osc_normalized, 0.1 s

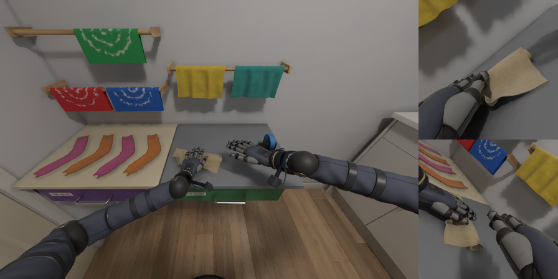R 515 -141 874, 28 25 -93, 69 62 37, 30, tips 55 104 75, 26 144 97, 4 154 102, -17 145 98, -40 123 86. L 582 57 763, 45 -10 -89, -88 15 -46, 30, tips 55 -104 74, 27 -144 96, 4 -153 102, -17 -145 98, -40 -123 84. Base. Head 0 39. Camera 136 0 1318, 78 0 -63, 0 -100 0

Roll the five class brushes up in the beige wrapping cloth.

[0.000, 0.000, 0.000, 0.000, 0.000, 0.000, 0.37, 0.000, 0.000, 0.000, 0.000, 0.000, 0.000, 0.000, 0.000, 0.000, 0.000, 0.000, 0.000, 0.000, 0.000, 0.000, 0.000, 0.000, 0.000, 0.000, 0.000, 0.000, 0.39, 0.000, 0.000, 0.000, 0.000, 0.000, 0.000, 0.000, 0.000, 0.000, 0.000, 0.000, 0.000, 0.002, 0.005, 0.017, 0.000, 0.000, 0.000, 0.000, 0.000]
